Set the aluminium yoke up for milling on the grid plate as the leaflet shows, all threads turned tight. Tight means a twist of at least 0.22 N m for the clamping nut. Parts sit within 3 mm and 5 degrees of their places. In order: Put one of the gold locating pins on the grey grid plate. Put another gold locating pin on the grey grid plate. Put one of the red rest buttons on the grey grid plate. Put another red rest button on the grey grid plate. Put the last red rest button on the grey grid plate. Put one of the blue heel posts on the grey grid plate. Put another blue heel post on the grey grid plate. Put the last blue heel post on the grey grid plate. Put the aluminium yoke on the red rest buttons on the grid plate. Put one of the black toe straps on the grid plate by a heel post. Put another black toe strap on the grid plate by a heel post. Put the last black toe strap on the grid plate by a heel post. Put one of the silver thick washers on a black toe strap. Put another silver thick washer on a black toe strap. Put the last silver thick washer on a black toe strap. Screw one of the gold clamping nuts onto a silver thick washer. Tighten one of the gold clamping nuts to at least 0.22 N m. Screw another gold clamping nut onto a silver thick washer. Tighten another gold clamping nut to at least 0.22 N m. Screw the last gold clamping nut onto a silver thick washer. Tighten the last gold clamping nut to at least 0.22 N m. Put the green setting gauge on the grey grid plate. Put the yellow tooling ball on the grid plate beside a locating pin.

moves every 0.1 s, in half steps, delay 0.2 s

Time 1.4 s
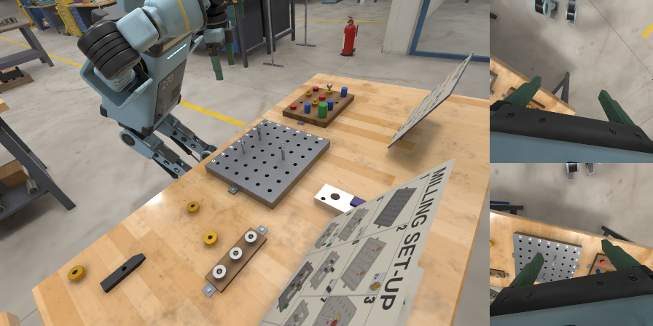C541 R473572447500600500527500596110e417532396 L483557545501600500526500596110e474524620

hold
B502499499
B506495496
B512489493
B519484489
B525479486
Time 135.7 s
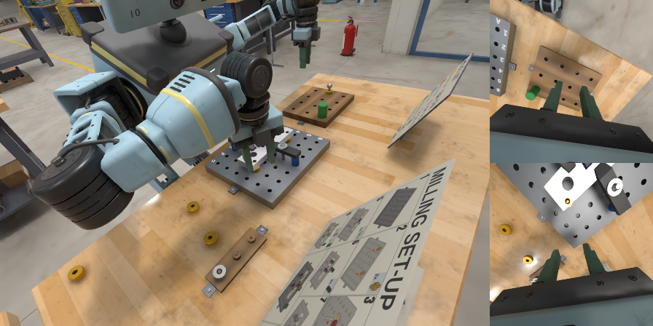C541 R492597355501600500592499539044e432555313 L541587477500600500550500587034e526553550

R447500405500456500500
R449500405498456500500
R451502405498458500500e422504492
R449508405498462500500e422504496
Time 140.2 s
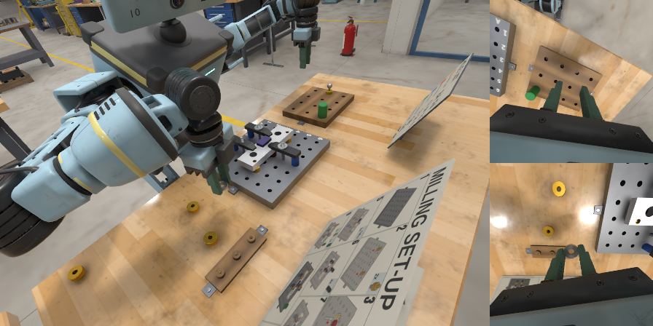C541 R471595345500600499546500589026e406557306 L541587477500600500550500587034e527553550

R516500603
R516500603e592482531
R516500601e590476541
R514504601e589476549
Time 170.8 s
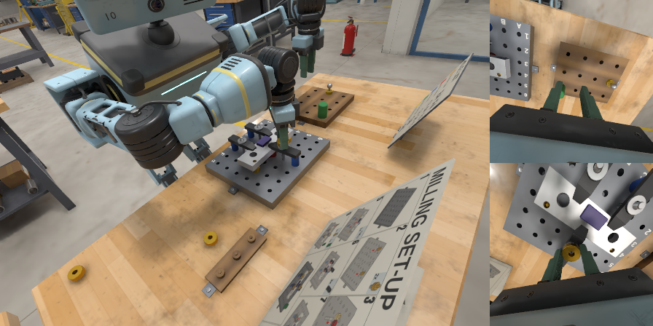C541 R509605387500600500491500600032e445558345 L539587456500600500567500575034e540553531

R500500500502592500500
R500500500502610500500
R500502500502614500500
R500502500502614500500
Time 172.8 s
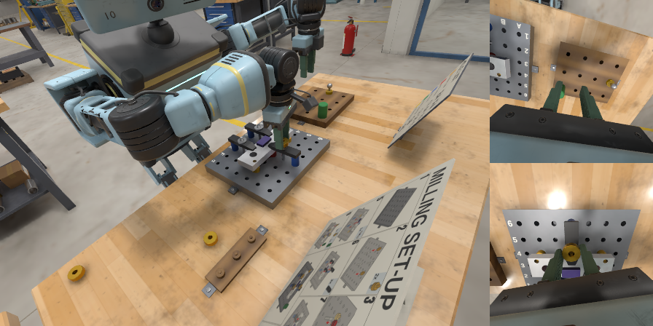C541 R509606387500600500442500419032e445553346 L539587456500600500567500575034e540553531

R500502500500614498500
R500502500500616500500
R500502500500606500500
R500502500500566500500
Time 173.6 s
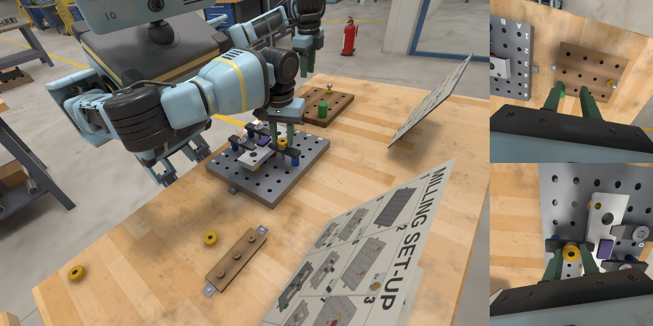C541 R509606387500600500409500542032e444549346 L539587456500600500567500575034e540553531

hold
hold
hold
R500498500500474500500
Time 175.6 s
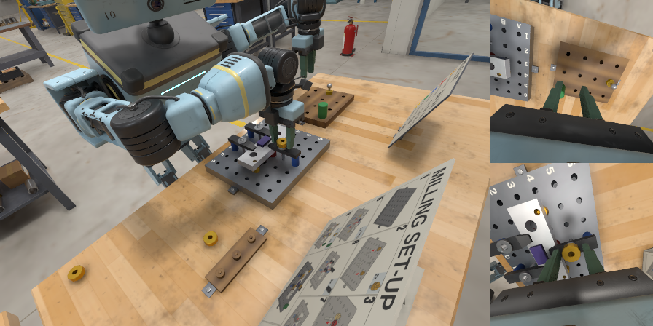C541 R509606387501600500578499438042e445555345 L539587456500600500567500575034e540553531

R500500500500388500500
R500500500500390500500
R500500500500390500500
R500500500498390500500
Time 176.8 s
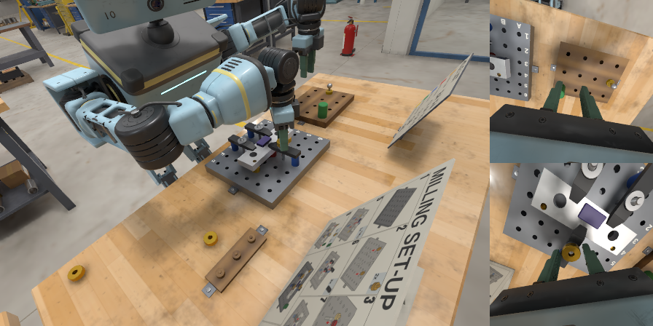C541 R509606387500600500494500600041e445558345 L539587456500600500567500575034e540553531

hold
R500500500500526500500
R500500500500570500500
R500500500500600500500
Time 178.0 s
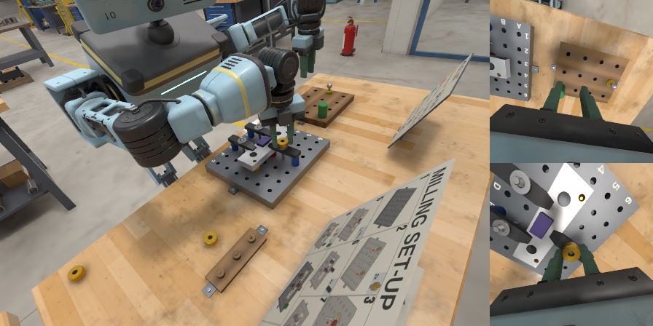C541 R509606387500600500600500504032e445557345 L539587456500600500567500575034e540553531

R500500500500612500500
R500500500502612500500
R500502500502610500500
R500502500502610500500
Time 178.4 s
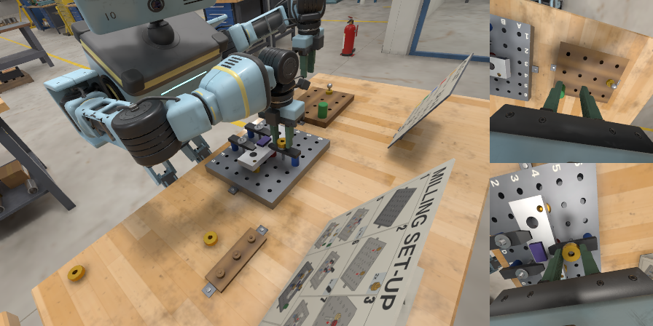C541 R509606387500600500570500428032e445556345 L539587456500600500567500575034e540553531

R500502500502610500500e498488500
R500502500502612500500
R500502500502612500500
R500502500502610500500
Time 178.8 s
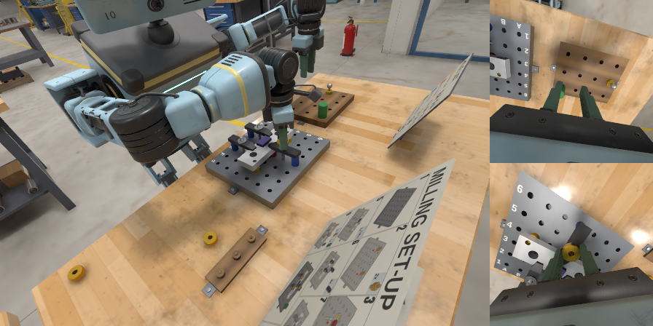C541 R509606387500600500493500400032e445554345 L539587456500600500567500575034e540553531

R500502500502612500500
R500502500502610500500
R500502500502610498500
R500502500502612498500
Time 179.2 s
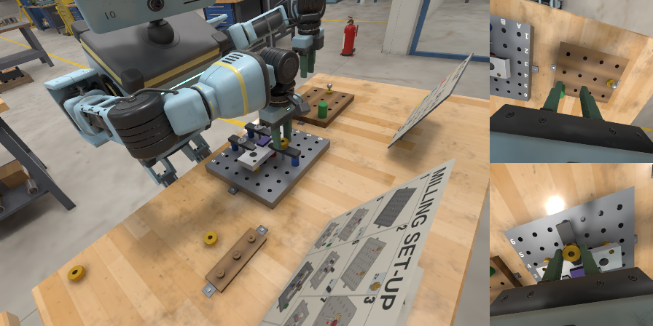C541 R509606387500600499420499439032e445552346 L539587456500600500567500575034e540553531

R500502498502616500500
R500500498500590500500
R500500500500542498500
R500500500500514500500
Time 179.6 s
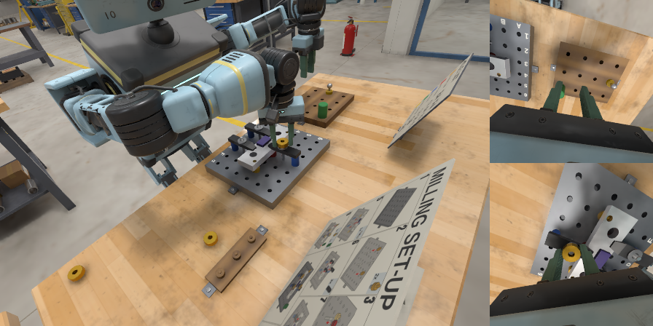C541 R509606387500600500401500516033e444551346 L539587456500600500567500575034e540553531

hold
hold
R500500500500504500512
hold
hold
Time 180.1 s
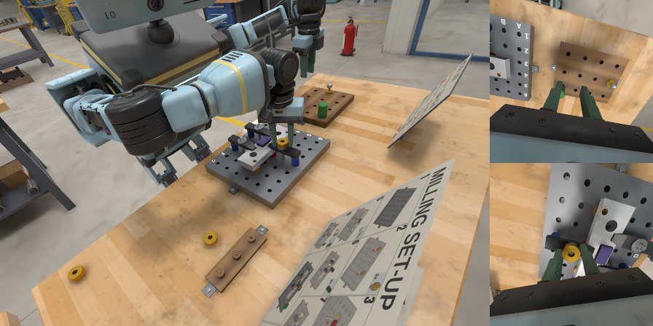C541 R509606387500600500403500526033e444550346 L539587456500600500567500575034e540553531

hold
R500492500
R500478500
R492464492500498500500
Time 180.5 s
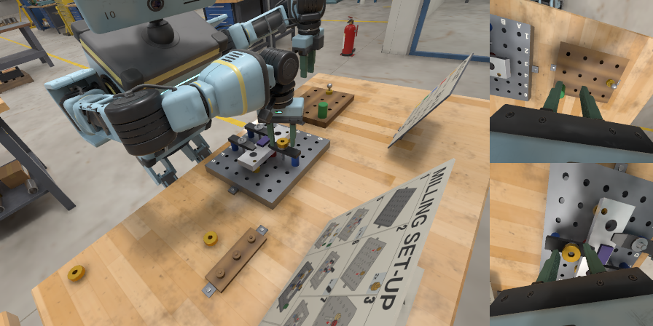C541 R509606387500600500404500527045e444550346 L539587456500600500567500575034e540553531

R477450475500494500500
R462450456500474500507
R447466439500442500500
R442482435500422500500
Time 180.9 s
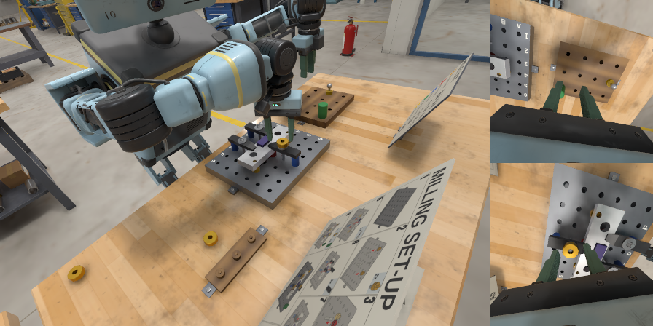C541 R507599385500600500403500525045e442547344 L539587456500600500567500575034e540553531

R442494435500416500500
R447498439500414502500e440508457
R451500445498414502500
R453500447498412500500
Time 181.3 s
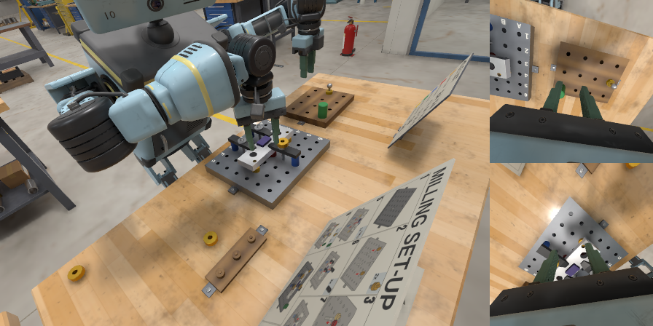C541 R495593371501600500404501473052e428547332 L539587456500600500567500575034e540553531

R455500447500412500500
R457500450500414500500
R457500450500414500500
R457502450498414500500e447510479
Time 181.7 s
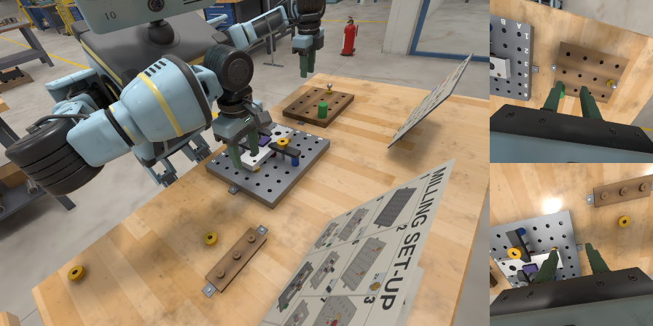C541 R484593359500600500441500419052e416550325 L539587456500600500567500575034e540553531

R455502449498412500500e445508481
R455500449498412500500e445512485
R453504445500412502500e441514485
R453512443500412502500
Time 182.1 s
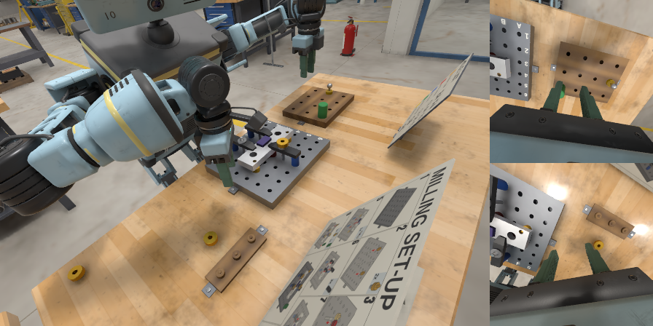C541 R474594348501600500504500400052e404553320 L539587456500600500567500575034e540553531

R453528445500414500500
R459550452498418500500
R466576462498424500500
R479586477500446500500
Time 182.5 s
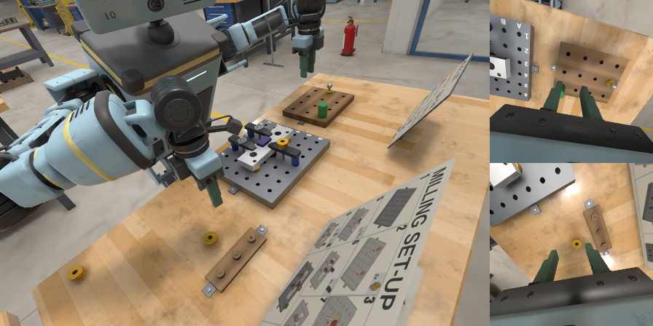C541 R463597336500600501564500423052e390557317 L539587456500600500567500575034e540553531

R493582490500476500500
R498566498e492522500
R500544500e496510500
R502522500
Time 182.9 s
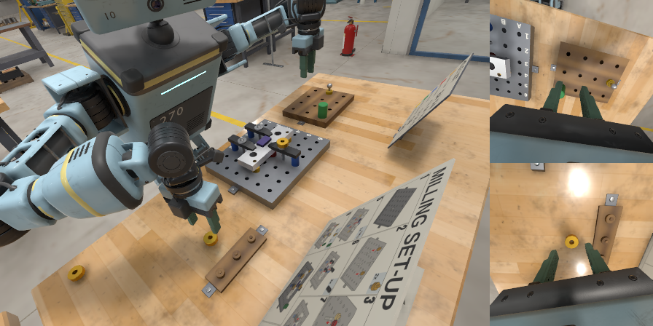C541 R458614330500600500589500455052e383566316 L539587456500600500567500575034e540553531

R502508500
R500502500
hold
hold
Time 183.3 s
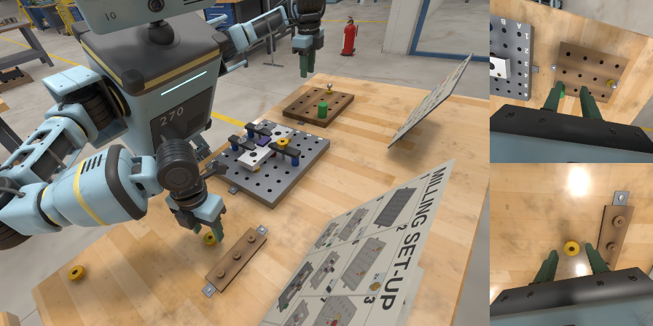C541 R458621330500600500589500455052e383568316 L539587456500600500567500575034e540553531

R500506500
R500512498500504500500
R500518498
R500522500500502500500
R500520500500502500500
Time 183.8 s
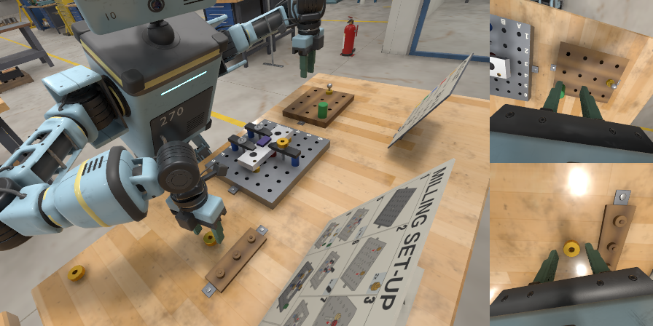C541 R458622330500600500589500453052e383568316 L539587456500600500567500575034e540553531

R500512500500502500469
R500506500
hold
hold
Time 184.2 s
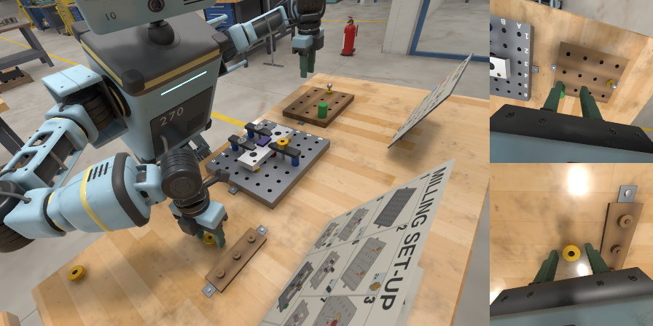C541 R458626330500600500588500452048e383570316 L539587456500600500567500575034e540553531

R500498500
R500486500
R500470500
R500444500
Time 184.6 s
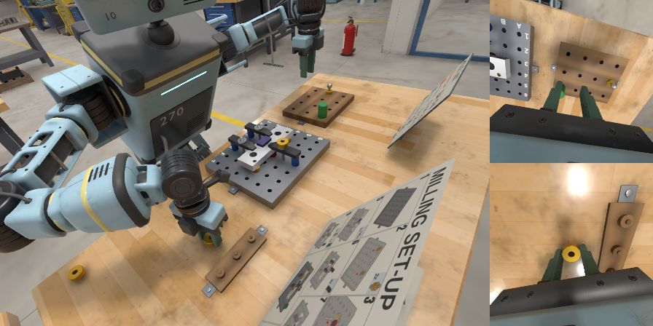C541 R458626330500600500588500452032e383570316 L539587456500600500567500575034e540553531

R500418502500498500500
R501406510500492500500
R507406520500484500500
R518418543500464500500e538458504
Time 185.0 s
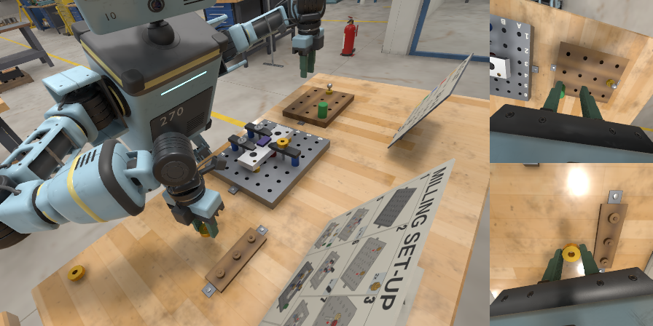C541 R458614330500600500588500452032e383566316 L539587456500600500567500575034e540553531

R527438564500444502500
R534462580498428502500
R537484588500420500500
R535494590500418500500
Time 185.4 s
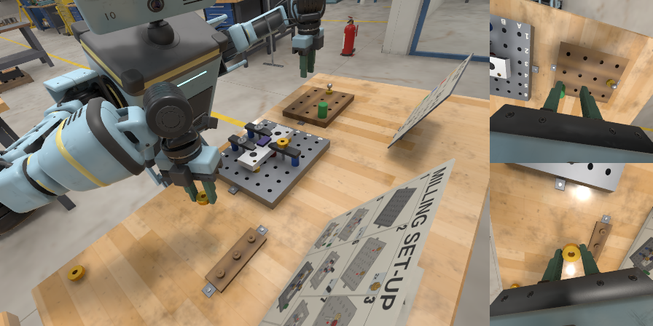C541 R462596339500600500597500478032e390557317 L539587456500600500567500575034e540553531

R533500588500418500500e569496518
R533500586500416500500e567486522
R534500582500416500500e563472526
R534500582500416500500e564478530
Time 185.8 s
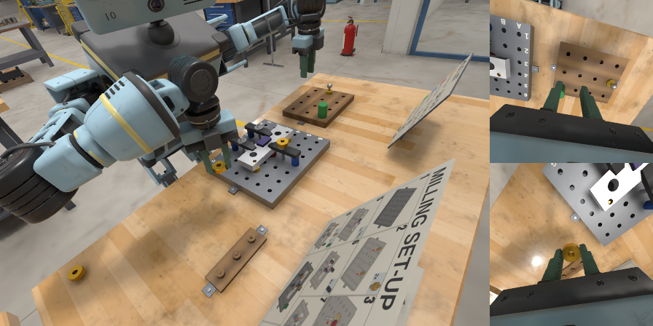C541 R470594358500600500592500539032e406556320 L539587456500600500567500575034e540553531

R534500580500416500500e568494534
R534500582502416500500e570502538
R535500584500416500500
R535500588500416500500
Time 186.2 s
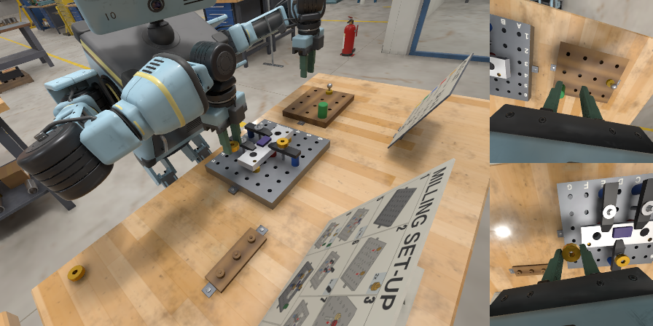C541 R477594377500600500549501587032e421552327 L539587456500600500567500575034e540553531

R537500592500418500500
R537504592500422498500
R537508590500430498500
R532518578500448500500
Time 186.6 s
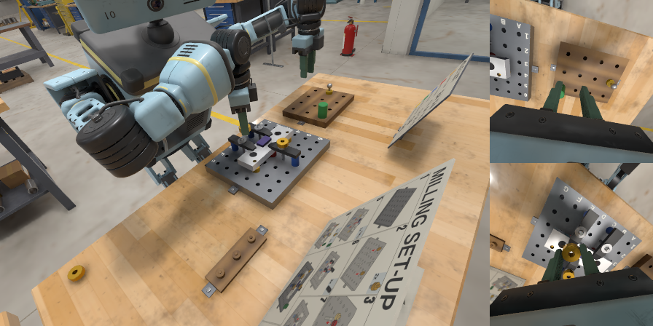C541 R486594396499600500487500599032e438553338 L539587456500600500567500575034e540553531

R525530561500466500500
R516530535
R505524514502496500500
R502512502
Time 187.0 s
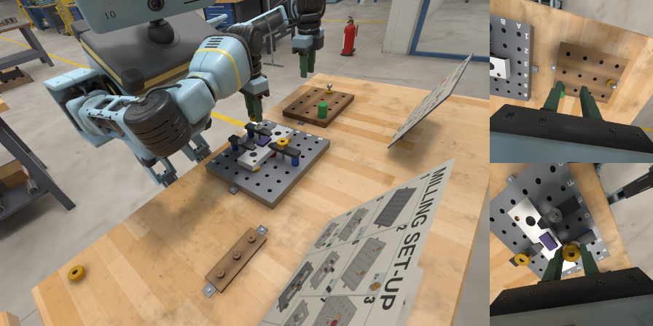C541 R493598414500600500449500586032e450556352 L539587456500600500567500575034e540553531

R500502500
hold
hold
R500504498
R500510496
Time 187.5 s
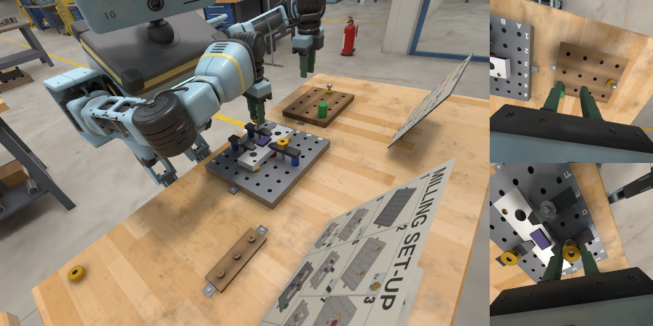C541 R494602415500600500447500585032e451558353 L539587456500600500567500575034e540553531

R500512498
R500510498
R500508500
R500508500500508500500
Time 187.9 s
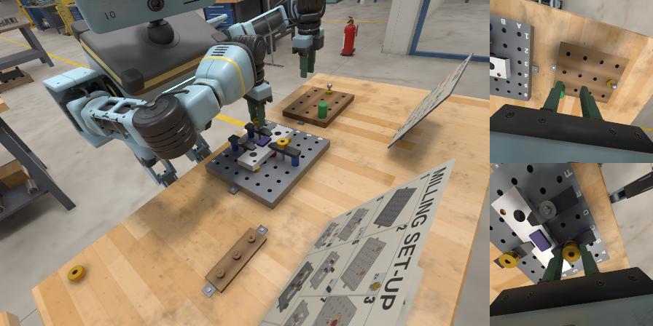C541 R494604415500600500447500585032e451559352 L539587456500600500567500575034e540553531

R500504500500548500500e498492498
R500504500500590500500
R500504500500610500500
R500504500500612500500
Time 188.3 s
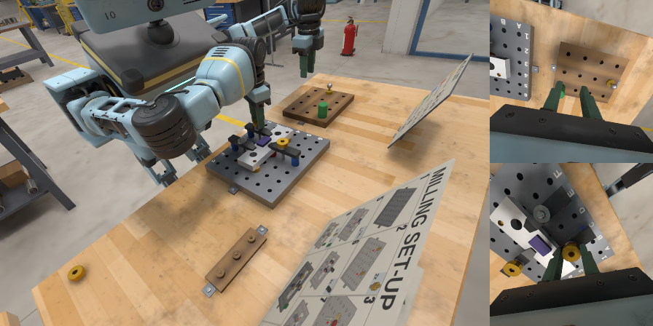C541 R494604415500600500470500595032e450558352 L539587456500600500567500575034e540553531

R500504500500614500500
R500504500500612500500
R500504500500614500500
R500504500500614500500
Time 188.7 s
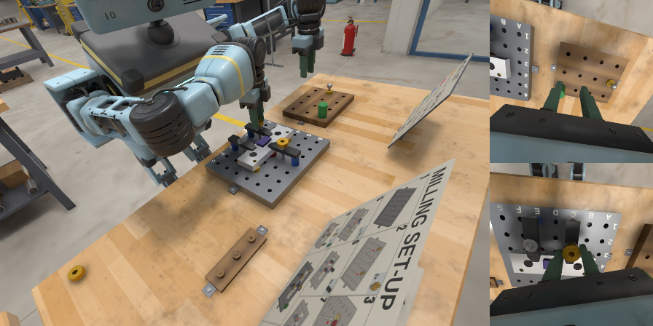C541 R494604415500600500551500586032e450557352 L539587456500600500567500575034e540553531

R500504500500614500500
R500504500500614500500
R500504500500612500500e498486500
R500504500502614500500
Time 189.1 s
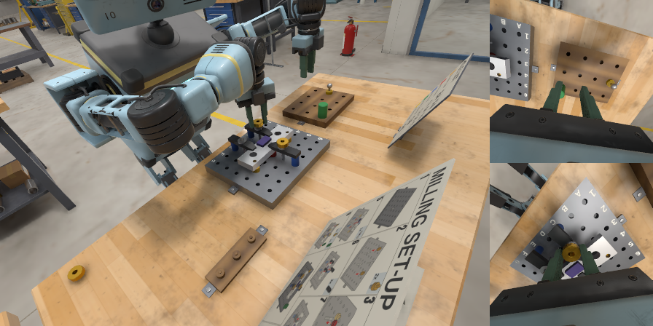C541 R494604415500600500598500518032e450555352 L539587456500600500567500575034e540553531

R500504500502614500500
R500504500500614500500
R500504500500612500500
R500504500500614500500
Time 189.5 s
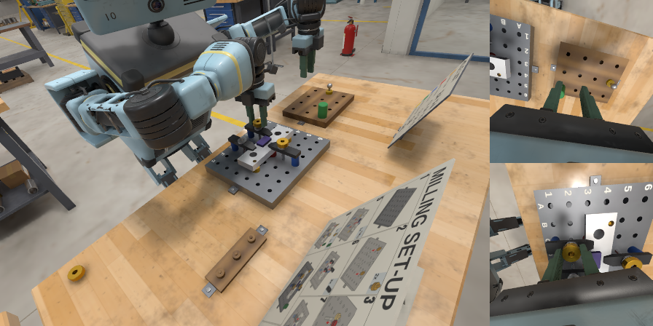C541 R494604415500600500578500437032e450552352 L538587456500600500567500575034e540553531

R500504500500614500500
R500504500502614500500e496484500
R500504498500614500500
R500506498500612500500
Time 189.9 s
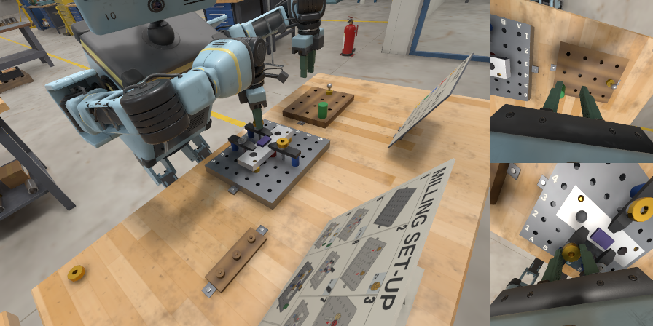C541 R494604415500600500504500400032e449550353 L539587456500600500567500575034e540553531

R500506500500614500500
R500506500500614500500
R500506500500612500500
R500506498500608500500
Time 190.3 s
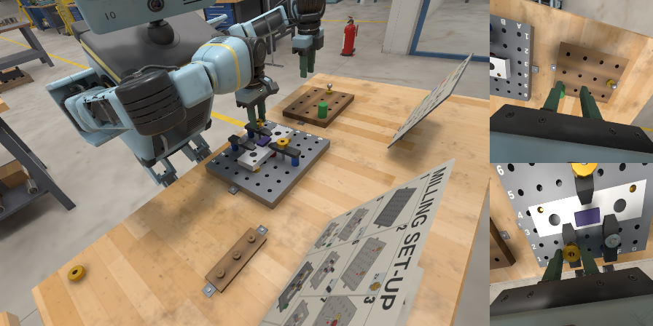C541 R494604415500600500427500432032e449546353 L538587456500600500567500575034e540553531

R500506498500586500500
R500506498500556500500
R500506498500528500500
R500506498500510500500
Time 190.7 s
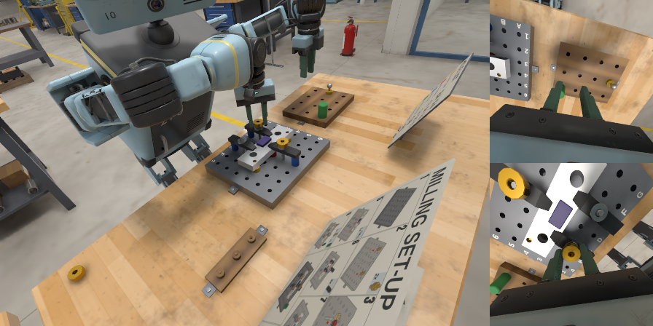C541 R494604415500600500400500495032e448542354 L538587456500600500567500575034e540553531

hold
hold
R500506498500500500510
hold
hold
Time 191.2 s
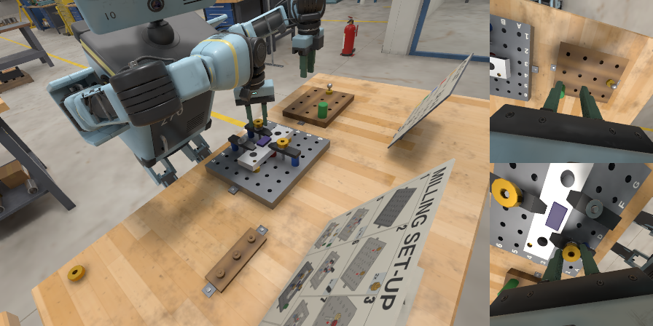C541 R494604415500600500400500503032e448541354 L538587456500600500567500575034e540553531

R500500500
R500498500500476498500
R500498500500430498500e500504498
R498500500500398500500
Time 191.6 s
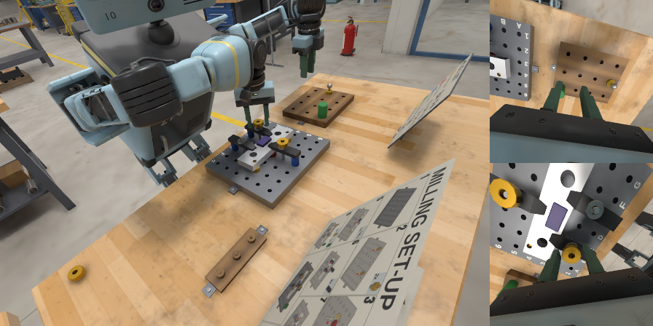C541 R494605415500600500400500503042e448542354 L539587456500600500567500575034e540553531

R498500502500390500500
R500500502500388500500
R502498500500390500500
R500500500500390500500
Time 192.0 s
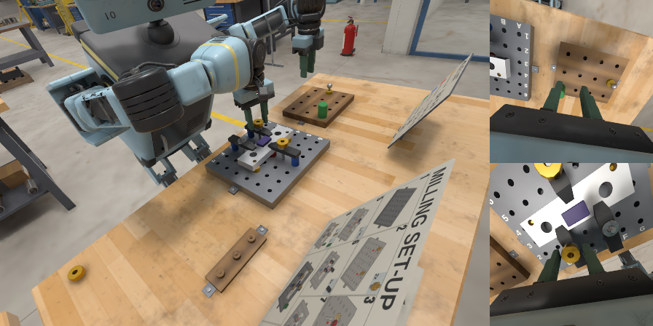C541 R493605415500600500420500440042e448545353 L539587456500600500567500575034e540553531

R500500500498390500500
R500500500500388500500
R500498502500388500500
R500500500500390500500e502508500
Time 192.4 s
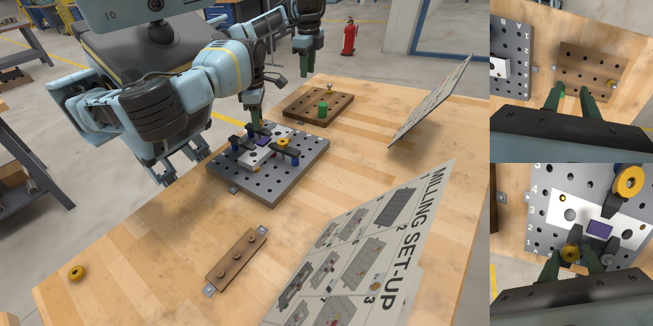C541 R494605415500600500491500400042e449549352 L539587456500600500567500575034e540553531

R500500500500390500500
R500498500500390500500
R500498500500388500500
R500500500500388500500
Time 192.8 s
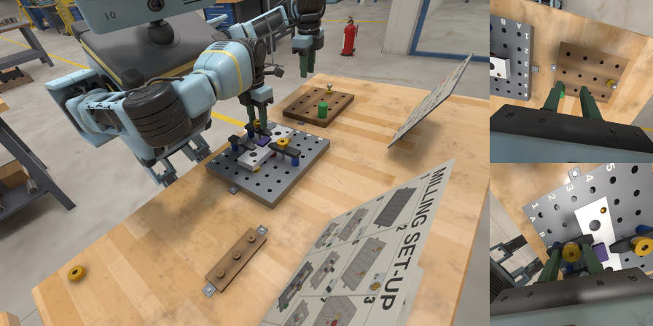C541 R494605415500600500569500428042e450552352 L539587456500600500567500575034e540553531

R500500500500390500500
R500500500500390500500
R500500500500388500500e502504502
R500500500500388500500
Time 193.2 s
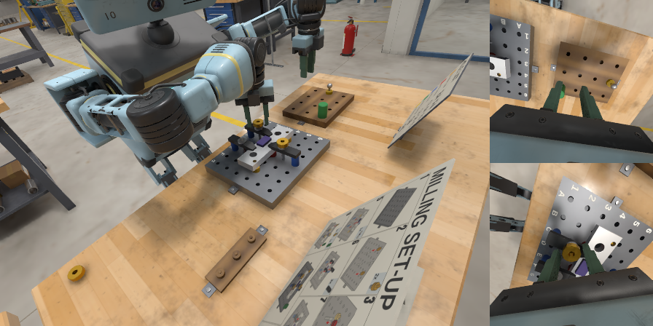C541 R494605415500600500600500504042e450555352 L539587456500600500567500575034e540553531

R500498500500388498500
R500500502500388500500
R500500500500390500500
R500500500500390500500
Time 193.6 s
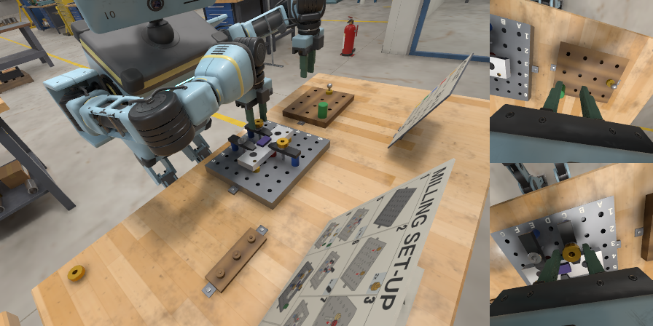C541 R494604415500600500563500578042e450556352 L539587456500600500567500575034e540553531

R500498500498388500500
R500498500498406500500
R500500500500436500500
R500500500500466500479
